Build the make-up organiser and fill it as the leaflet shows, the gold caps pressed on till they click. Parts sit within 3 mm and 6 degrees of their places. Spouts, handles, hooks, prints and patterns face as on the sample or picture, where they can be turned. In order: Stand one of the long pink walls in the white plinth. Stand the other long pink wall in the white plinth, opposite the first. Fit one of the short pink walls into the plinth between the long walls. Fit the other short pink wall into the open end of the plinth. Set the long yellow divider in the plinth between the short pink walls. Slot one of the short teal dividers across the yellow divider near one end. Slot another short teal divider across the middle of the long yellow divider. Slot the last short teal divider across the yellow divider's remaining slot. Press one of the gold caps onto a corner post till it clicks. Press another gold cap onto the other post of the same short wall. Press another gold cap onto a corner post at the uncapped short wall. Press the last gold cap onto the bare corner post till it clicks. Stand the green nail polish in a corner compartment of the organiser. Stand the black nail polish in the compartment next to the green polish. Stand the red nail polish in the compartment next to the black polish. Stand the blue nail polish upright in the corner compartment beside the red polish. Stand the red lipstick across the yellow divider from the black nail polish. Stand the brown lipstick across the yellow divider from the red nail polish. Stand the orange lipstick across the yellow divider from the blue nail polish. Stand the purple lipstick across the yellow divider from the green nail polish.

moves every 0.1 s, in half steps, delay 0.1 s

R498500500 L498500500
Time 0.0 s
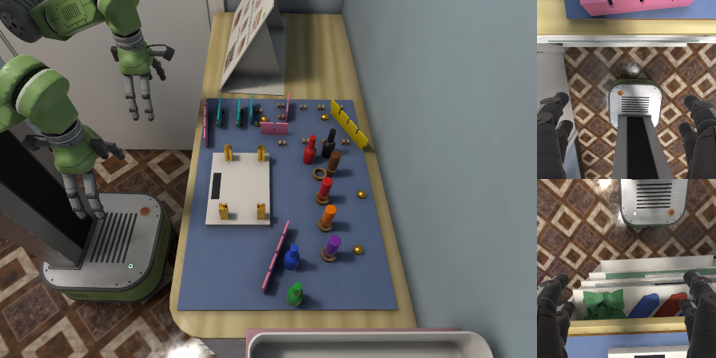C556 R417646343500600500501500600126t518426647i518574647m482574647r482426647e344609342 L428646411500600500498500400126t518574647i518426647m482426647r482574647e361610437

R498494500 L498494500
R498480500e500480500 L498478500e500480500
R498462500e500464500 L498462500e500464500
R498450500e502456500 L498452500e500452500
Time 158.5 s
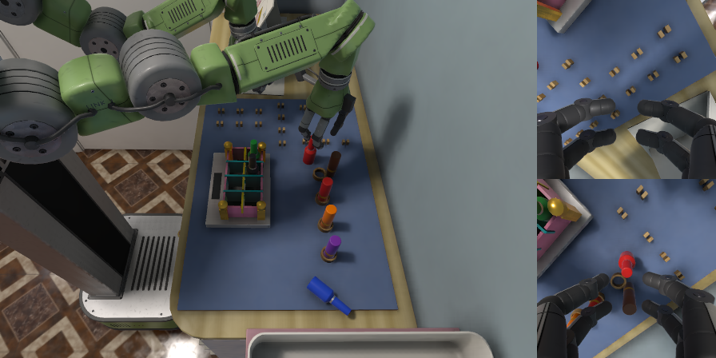C556 R535640375500600500566500576037t518473646i518526647m482526646r482474646e464576343 L495643418514599500424511564021t518518630i518481631m482481631r482519631e414608414

hold
R500502498t500502500i500497500m500498500r500502500
R500512498t500504500i500495500m500496500r500504500
R498524500t500504500i500495500m500496500
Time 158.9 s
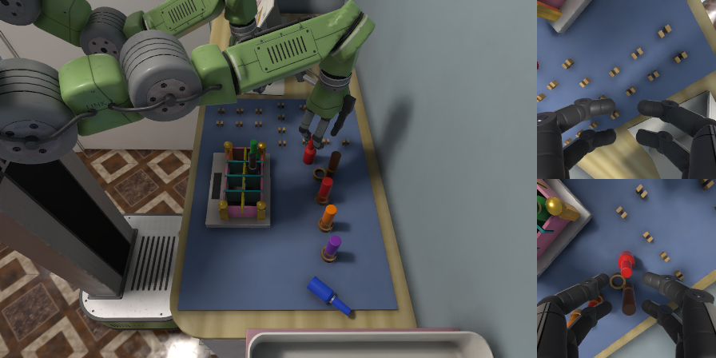C556 R535641375500600500566500576033t518475646i518524647m482524646r482476646e465577343 L496643419514599500424511564021t518518630i518481631m482481631r482519631e415608414

R498528500t500504500i500495500m500496500r500504500
R498526498t500504500i500495500m500496500r500504500
R498516498t500504500i500495500m500496500
R498508498t500504500i500495500m500496500r500504500
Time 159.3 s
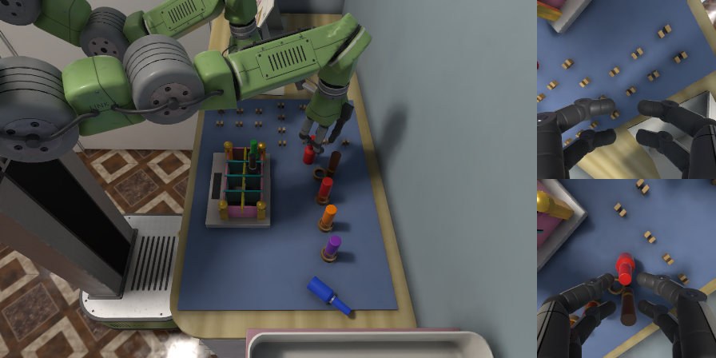C556 R535647375500600500566500576023t518480646i518519647m482520646r482480646e465578343 L496643418514599500424511564021t518518630i518481631m482481631r482519631e414608414

R498500498t500504500i500495500m500496500
Rt500504501i500495500m500496501r500504501
Rt500504501i500495500m500496501r500504501
Rt500505500i500498500m500495500r500504500
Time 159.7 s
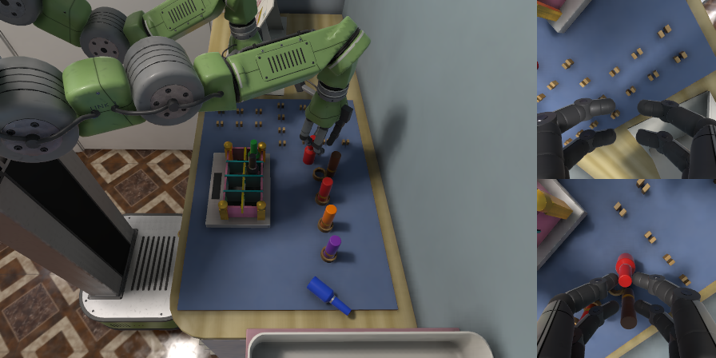C556 R535647375500600500566500576014t518484647i518514647m482516647r482483647e465579343 L496643418514599500424511564021t518518630i518481631m482481631r482519631e414608414

Rt500500499i500500499m500494500r500506500
Ri500500499m500494499
Rm500494500r500505500
Rm500494500r500506500
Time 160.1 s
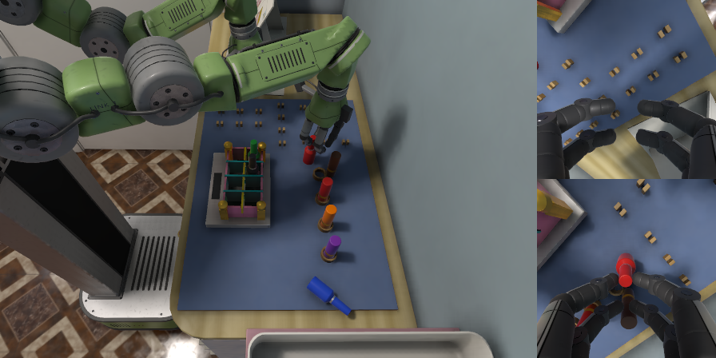C556 R535647375500600500566500576014t518484646i518514647m482508647r482490647e465579343 L496643418514599500424511564021t518518630i518481631m482481631r482519631e415608414

Rr500506500
Rt500501500i500497499m500497499r500502499
Rt500506498i500491497m500492496r500508496
Rt500510496i500485494m500486492r500513492
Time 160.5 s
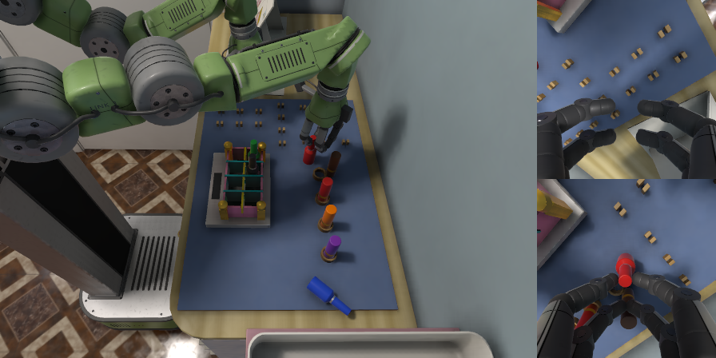C556 R535647375500600500566500576012t518485646i518513646m482505647r482493647e465579343 L496643418514599500424511564021t518518630i518481631m482481631r482519631e414608414

Rt500511495i500484493m500484491r500515492
Rt500511495r500515492
Rt500511496
hold
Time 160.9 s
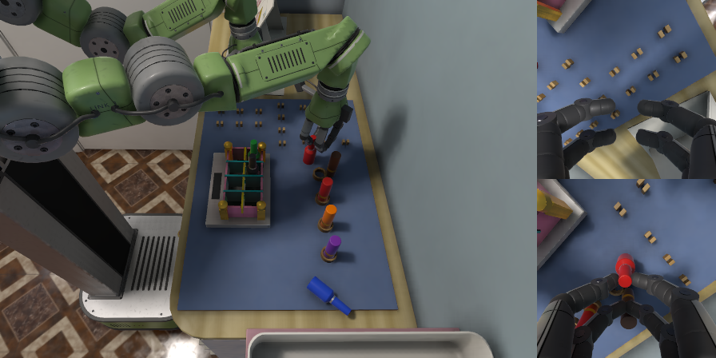C556 R535647375500600500566500576010t518486646i518512646m482504646r482494646e465579343 L496643418514599500424511564021t518518630i518481631m482481631r482519631e414608414

hold
R498488498
R497474496
R495446493e499486496
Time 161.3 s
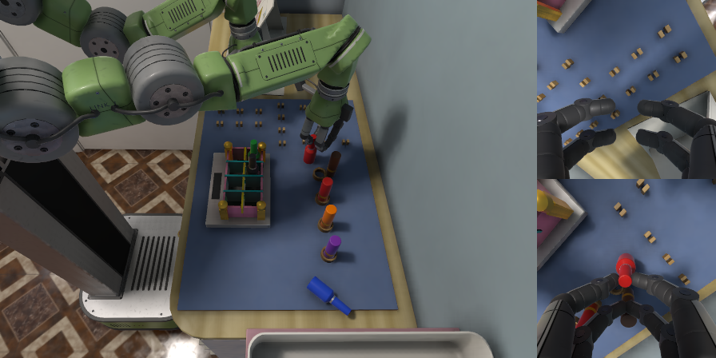C556 R536645375500600500566500576010t518486646i518512646m482504646r482494646e465578343 L496643419514599500424511564021t518518630i518481631m482481631r482519631e414608414

R492426485e497478492 Le504504501
R487422463e491484481
R480434438
R465460420500498502500
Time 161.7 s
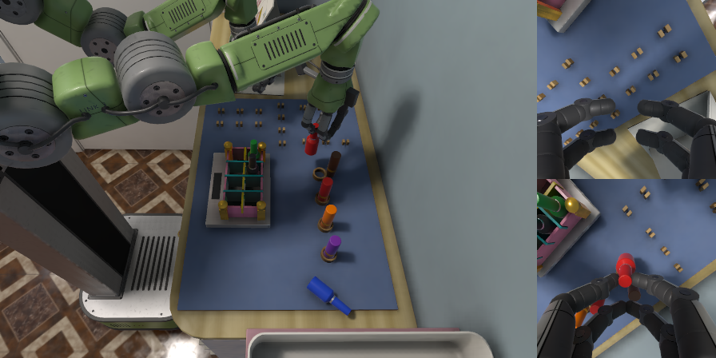C556 R534630368501600500565499576010t518486646i518512646m482504646r482494646e461576339 L496643419514599500424511564021t518518630i518481631m482481631r482519631e415608414

R452484413
R439496419
R426498431
R414500447498498500500
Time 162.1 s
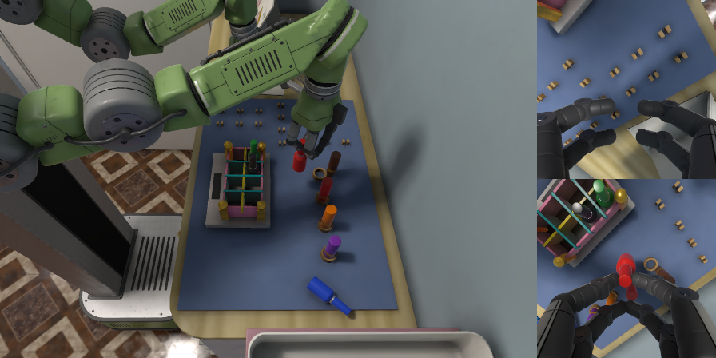C556 R522628352501600501565499576010t518486646i518512646m482504646r482494646e449581329 L496643418514599500424511564021t518518630i518481631m482481631r482519631e415608414

R406500462
R408500478e424520478
R418502489e437520484
R443508495e460522491 Le502500500
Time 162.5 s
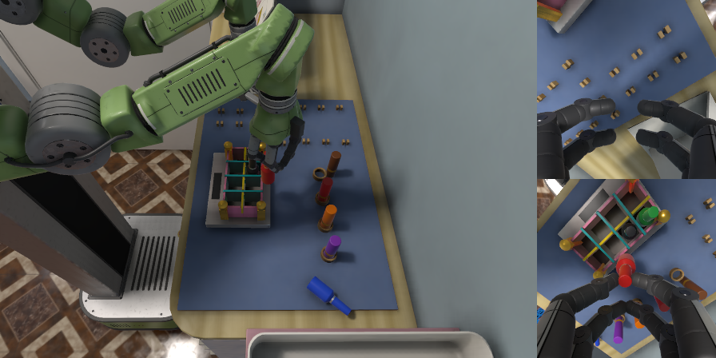C556 R504628347502600500564499577010t518486646i518512646m482504646r482494646e432586324 L495643418514599500424511564021t518518630i518481631m482481631r482519631e415609414

R469512498e481516496
R488512500e496510499 Le500498500
hold
R498500500500500502500
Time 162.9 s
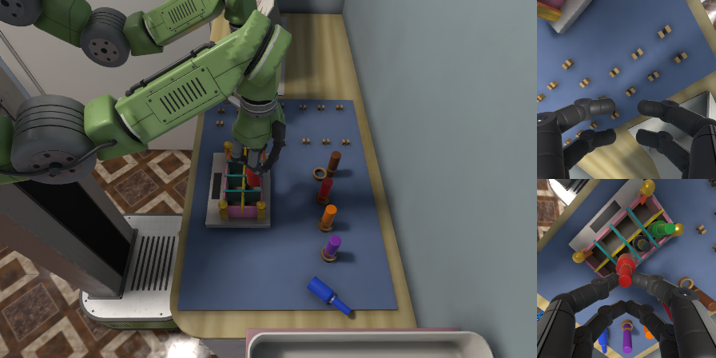C556 R500630346501600500564500577010t518486646i518512646m482504646r482494646e429589323 L496643418514599500424511564021t518518630i518481631m482481631r482519631e415608414

R496498499
hold
hold
R498502500
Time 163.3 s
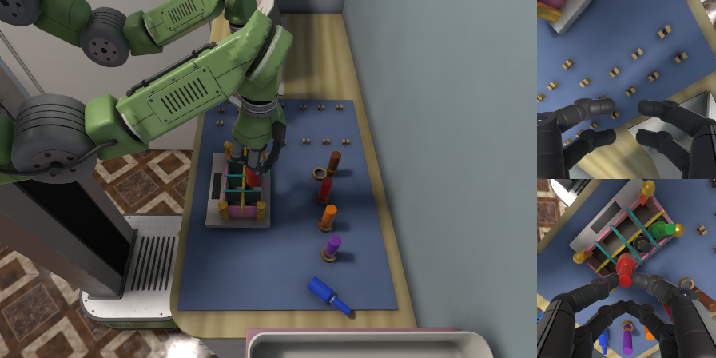C556 R500630346500600500564500577010t518486646i518512646m482504646r482494646e429589323 L495643418514599500424511564021t518518630i518481631m482481631r482519631e415608414

R498508500
R498518498
R498526498
R496534499
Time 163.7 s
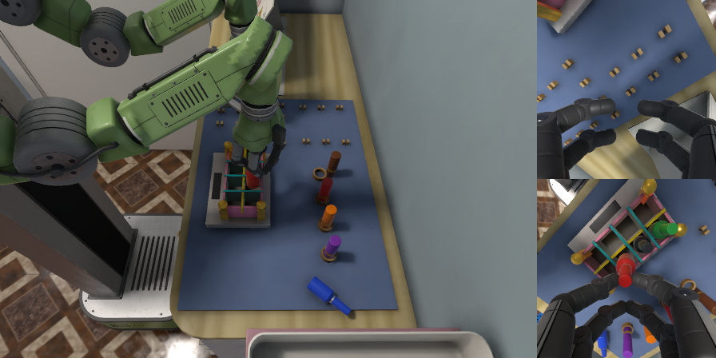C556 R500633346500600500564500577010t518486646i518512646m482504646r482494646e429590323 L496643418514599500424511564021t518518630i518481631m482481631r482519631e415608414

R498538500500500500500
R498538500
R498532500
R498522500
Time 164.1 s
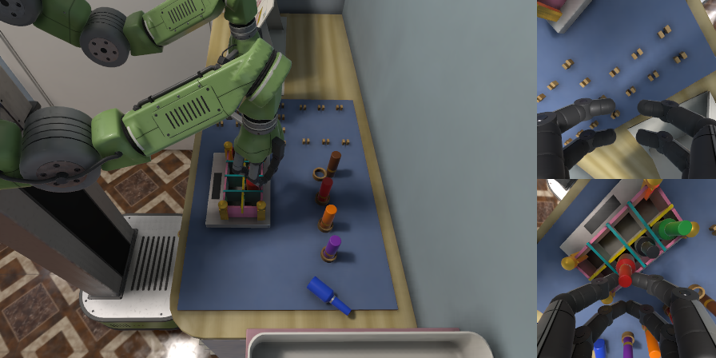C556 R500641347500600500564500577010t518486646i518512646m482504646r482494646e428595323 L496643418514599500424511564021t518518630i518481631m482481631r482519631e415608414

R498514498
hold
hold
Rt500508497i500488496m500489495r500512495
Rt500503499i500496499m500496499r500504499
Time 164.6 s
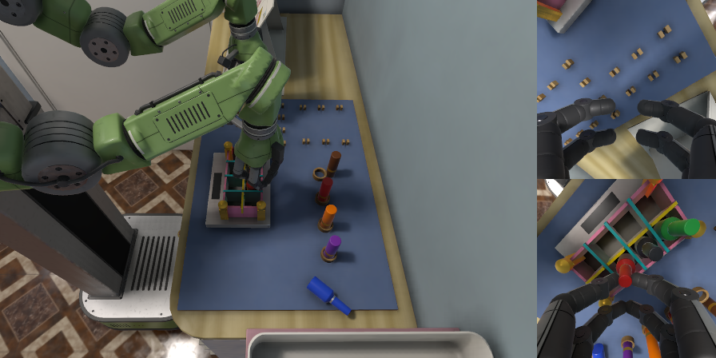C556 R500643346500600500564500577010t518486646i518512646m482504646r482494646e428596323 L495643418514599500424511564021t518518630i518481631m482481631r482519631e415608414

Rt500499500i500501500m500501500r500499500
R498502500500498500500t500499500i500501500
Rt500498500i500501500m500502500r500498500
R496498499500500500500t500498500i500502500m500502500r500498500
R498488498t500494500i500506500m500507500r500493500
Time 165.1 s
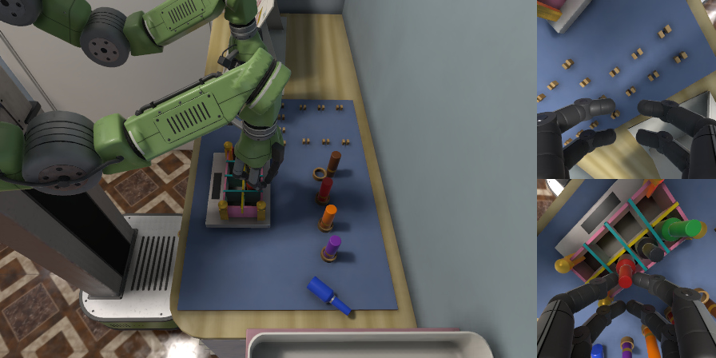C556 R500643346500600500564500577015t518483646i518515646m482507646r482491646e428596323 L496643418514599500424511564021t518518630i518481631m482481631r482519631e415608414

R498476498t500489500i500511500m500517500r500485500
R501466494500500498500t500485500i500515500m500522500r500481500
R504466487497502496500t500490500i500511500r500485500
R516478470495504491500t500497500r500491500
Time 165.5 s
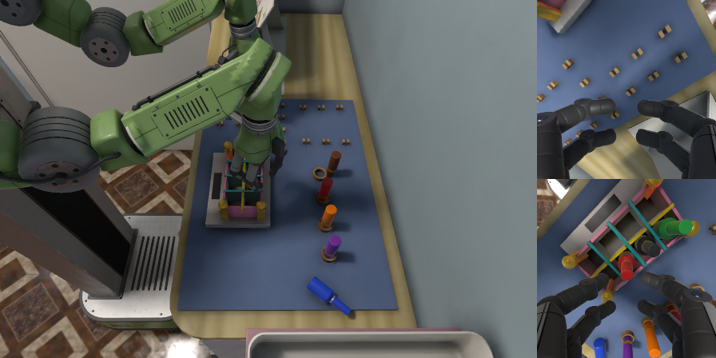C556 R500638346501600500564500577040t518470646i518527647m482524647r482476646e428594323 L496643418514599500424511564021t518518630i518481631m482481631r482519631e415608414

R528490450492504485500
R537498433491504477500t500501500
R544500422488504473500
R545500415488504469500
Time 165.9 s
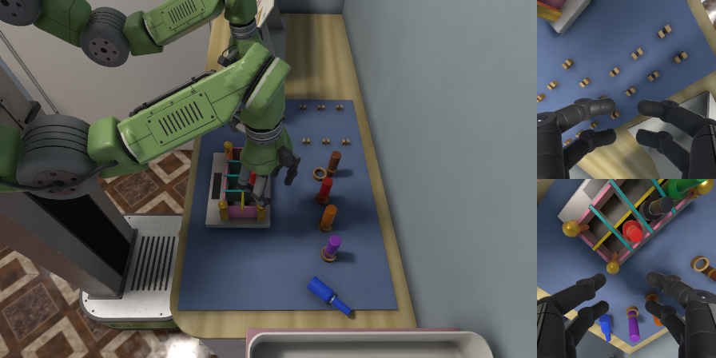C556 R507637334513599494566496575045t518470646i518530647m482530646r482470646e428596321 L496643418514599500424511564021t518518630i518481631m482481631r482519631e415608414

R547498413488504469500
R547500413488504469500
R547502415486504468500
R549514415486502468500
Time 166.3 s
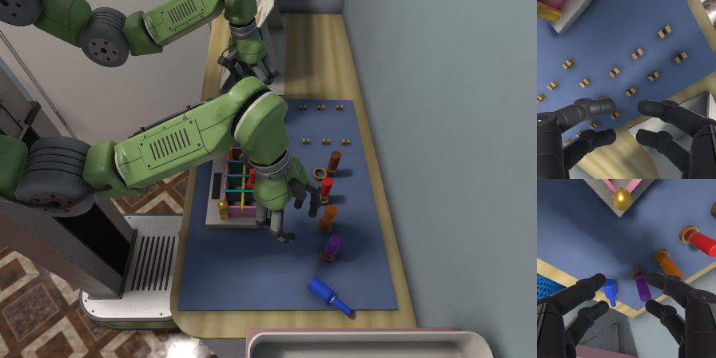C556 R520637314535592484567487574045t518470646i518530647m482530646r482470646e425605317 L496643418514599500424511564021t518518630i518481631m482481631r482519631e415608414

R547528415486500470500
R546548417486500470500
R543564426486500474500
R531568443491500479500
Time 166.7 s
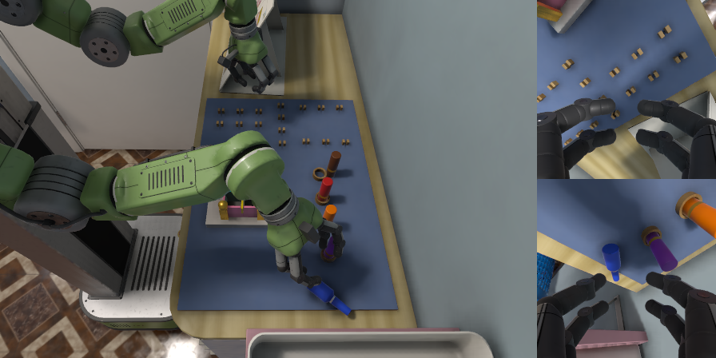C556 R529644298551583477564482575045t518470646i518530647m482530646r482470646e423610314 L496643418514599500424511564021t518518630i518481631m482481631r482519631e415608414

R519558463494500485500
R510540481
R503520494
hold
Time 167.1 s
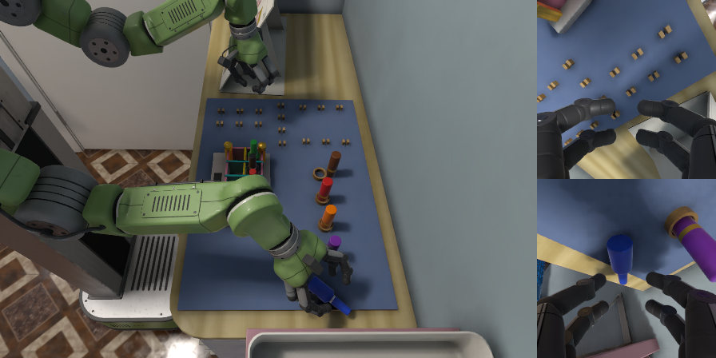C556 R534655291557578474562479575045t518470646i518530647m482530646r482470646e421615313 L496643418514599500424511564021t518518630i518481631m482481631r482519631e415608414

R498502500500500498500
hold
hold
hold
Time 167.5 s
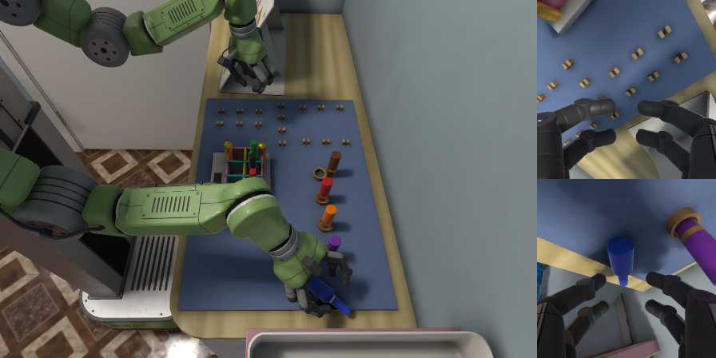C556 R534655291558577474562479575045t518470646i518530647m482530646r482470646e421615313 L496643418514599500424511564021t518518630i518481631m482481631r482519631e415608414

hold
R498498502
hold
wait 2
R498512500
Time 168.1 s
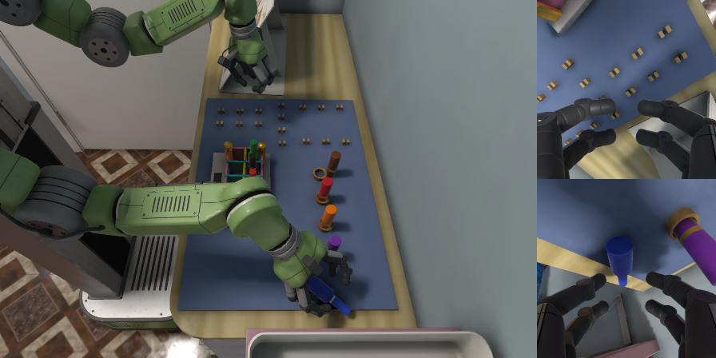C556 R534655291558577474562479575045t518470646i518530647m482530646r482470646e421615313 L496643418514599500424511564021t518518630i518481631m482481631r482519631e415608414

R498526500
R498530502
R498526502
R498518500
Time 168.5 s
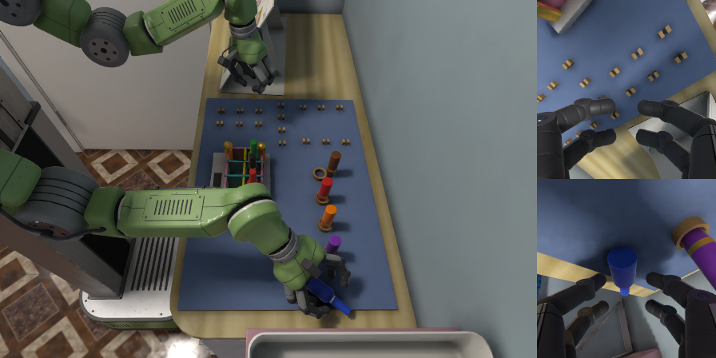C556 R534661291558577474562479575045t518470646i518530647m482530646r482470646e420617313 L496643418514599500424511564021t518518630i518481631m482481631r482519631e415608414

hold
R498500500
R498500500
hold
hold
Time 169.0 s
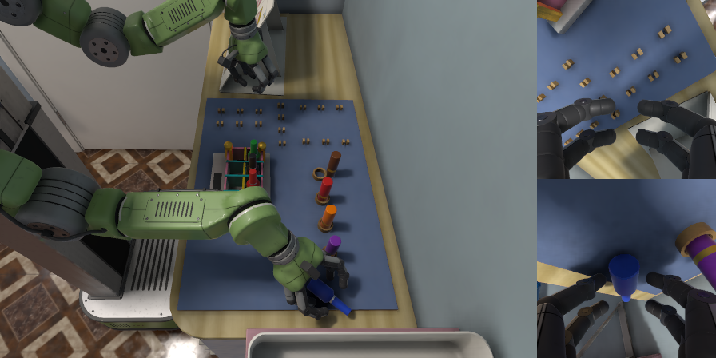C556 R534663291558577474562479575045t518470646i518530647m482530646r482470646e420617313 L496643418514599500424511564021t518518630i518481631m482481631r482519631e415608414

Rt500502500i500497500m500498500r500502500
Rt500505500i500495500m500495500r500505500
hold
Rt500505500i500495500m500495500r500505500
Rt500505500i500495500m500495500r500505500
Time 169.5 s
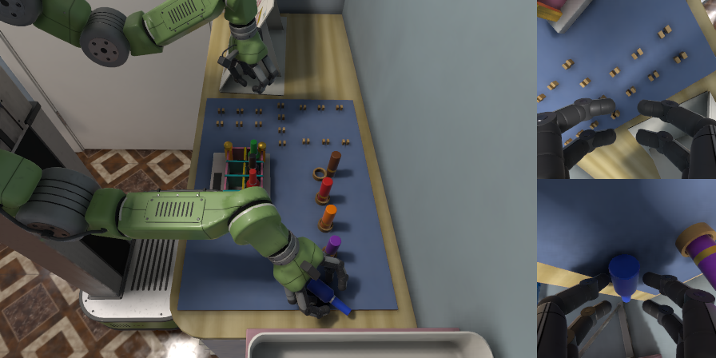C556 R534662291558577474562479575036t518474646i518526646m482526646r482474646e420617313 L496643418514599500424511564021t518518630i518481631m482481631r482519631e415608414

Rt500505500i500495500m500495500
Rt500505500i500495500m500495500r500505500
Rt500502500i500499500m500495500r500504500
Rt500499500m500496500r500504500
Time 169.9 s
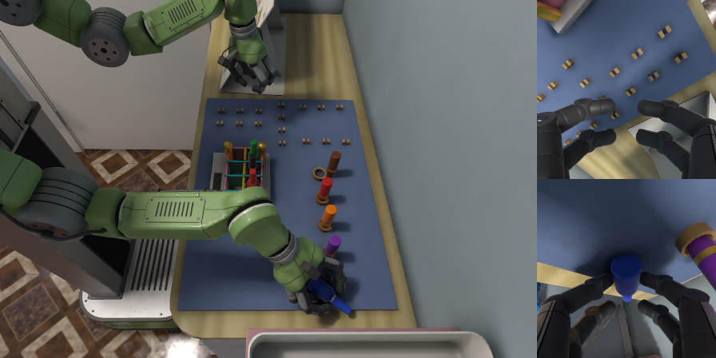C556 R534662291558577474562479575027t518479647i518522647m482520646r482480646e420617313 L496643418514599500424511564021t518518630i518481631m482481631r482519631e415608414

Rm500495500r500504500
Rm500495500r500504500
Rm500495500r500504500
Rm500495500r500504500
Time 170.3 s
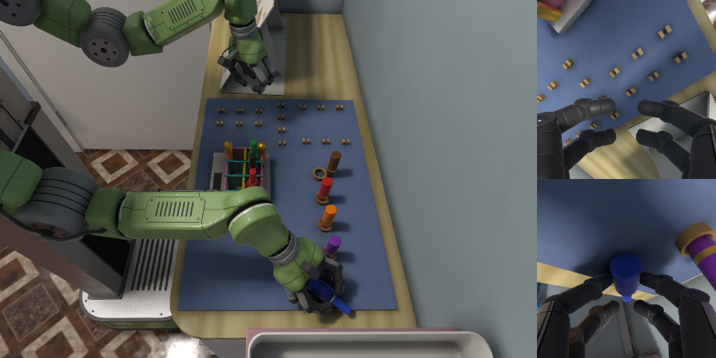C556 R534662291558577474562479575029t518478647i518522647m482514646r482485646e420617313 L496643418514599500424511564021t518518630i518481631m482481631r482519631e415608414

Rm500495500r500505500
Rm500495500
Rm500495500r500505500
Rm500495500r500505500
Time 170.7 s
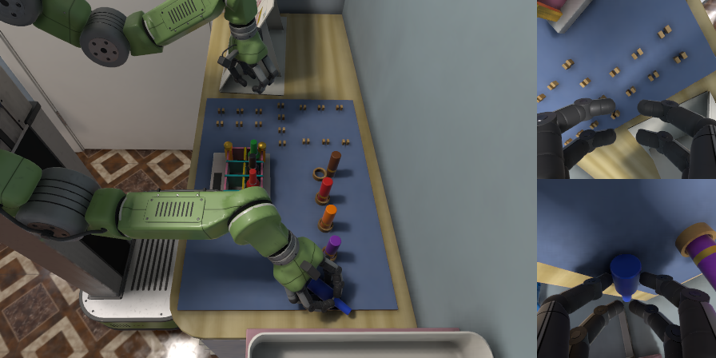C556 R534662291558577474562479575029t518478647i518522647m482509647r482489646e420617313 L496643418514599500424511564021t518518630i518481631m482481631r482519631e415608414

Rm500495500r500505500
Rr500505500
Rt500504498i500494498m500495497r500505497
Rt500509497i500487496m500489494r500511494
Rt500512496i500482494m500484491r500515491
Ri500484494
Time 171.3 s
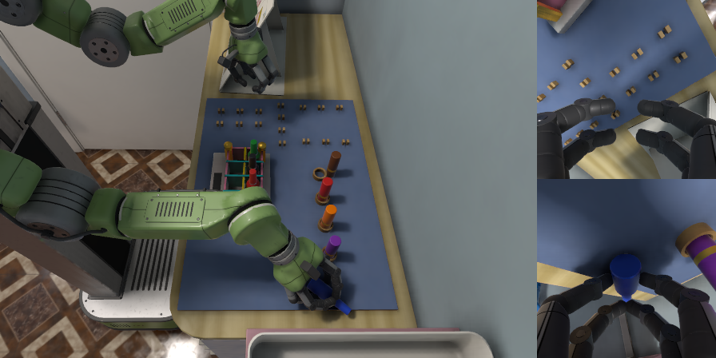C556 R534663291558577474562479575025t518479646i518520646m482505646r482494646e420617313 L496643418514599500424511564021t518518630i518481631m482481631r482519631e415608414

hold
Rr500514493
hold
hold
R498484500
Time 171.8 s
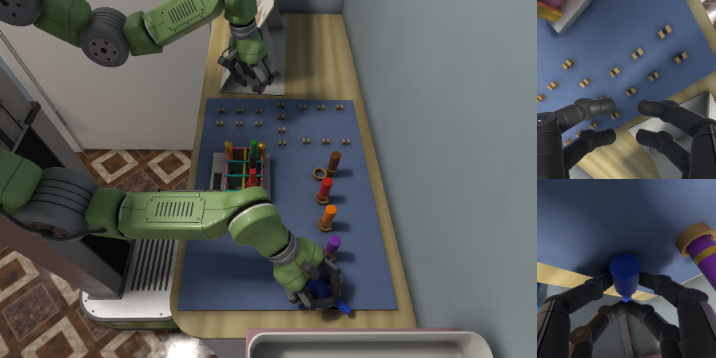C556 R534663291558577474562479575024t518479646i518520646m482505646r482494645e420617313 L496643418514599500424511564021t518518630i518481631m482481631r482519631e415608414

R496470501
R493462505498496500500
R485464512499490504500
R467474527497472508500
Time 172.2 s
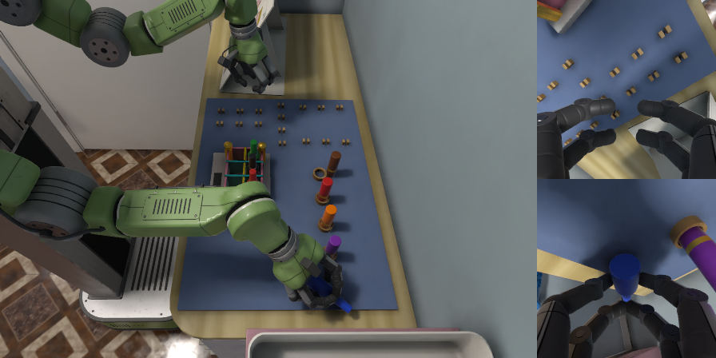C556 R533658292558577474561479576024t518479646i518520646m482505646r482494645e420616313 L496643418514599500424511564021t518518630i518481631m482481631r482519631e415608414

R444490538494452513500
R425498542492434513500
R416498537494422513500
R411498526493416509500
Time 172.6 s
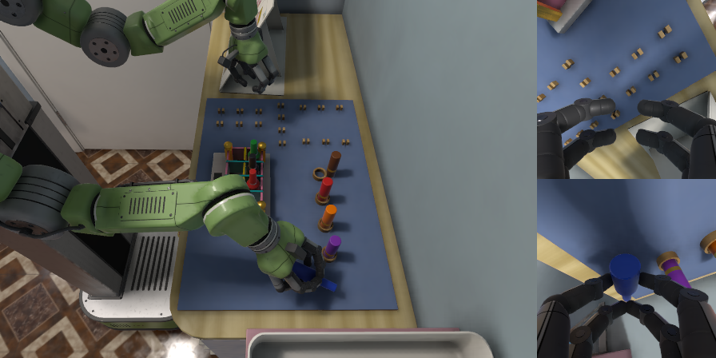C556 R523655299558581489536487592024t518479646i518520646m482505646r482494645e411616313 L496643418514599500424511564021t518518630i518481631m482481631r482519631e415608414

R409500512492412503500
R407500496494412497500
R407500482495414493500
R411500469496420488500
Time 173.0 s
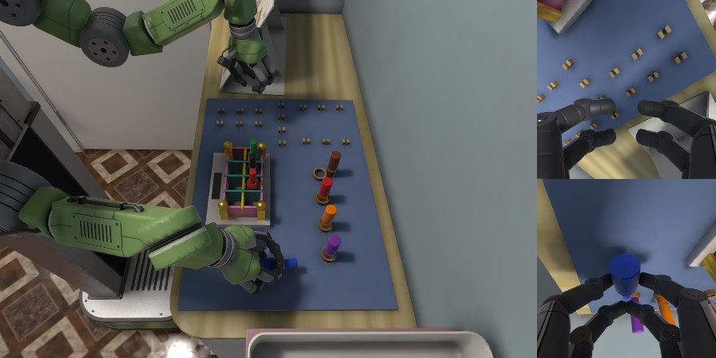C556 R504655303553583519476493597024t518479646i518520646m482505646r482494645e399615315 L495643418514599500424511564021t518518630i518481631m482481631r482519631e415608414

R421502464498430486500
R441504467498450488500
R465508476499470492500
R483514490500486498500
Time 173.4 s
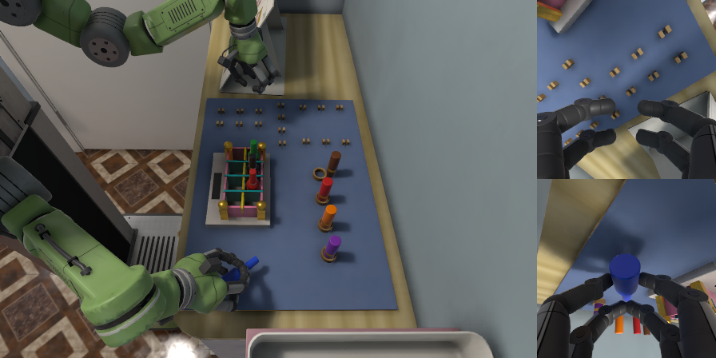C556 R487655297545579542431500572024t518479646i518520646m482505646r482494645e399615316 L496643418514599500424511564021t518518630i518481631m482481631r482519631e415608414

R492518497
R496512501
R498504500
hold
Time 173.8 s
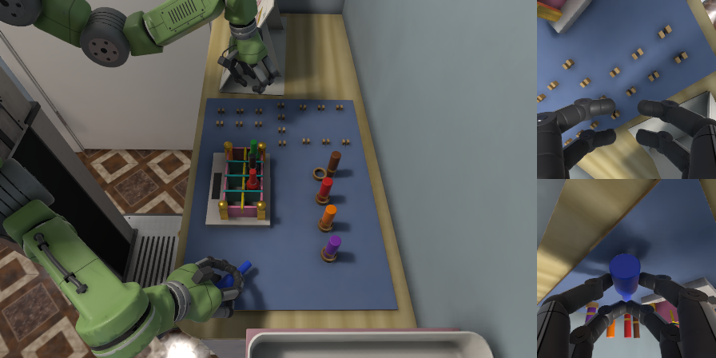C556 R486658296543579544428500570024t518479646i518520646m482505646r482494645e399616316 L496643418514599500424511564021t518518630i518481631m482481631r482519631e415608414

hold
R498506500502500498500
R498514500504500497500
R498518500
